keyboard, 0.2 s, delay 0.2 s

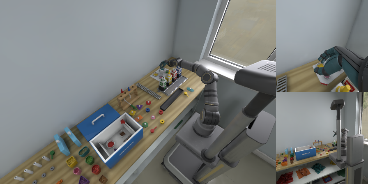R 171 832 1086, -67 74 7, 11 0 99, 24, tips 13 21 105, 20 57 105, 6 58 105. Base. Camera 1059, -5 74 67, 100 6 0

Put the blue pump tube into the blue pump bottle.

> a47 f3 s7 q1
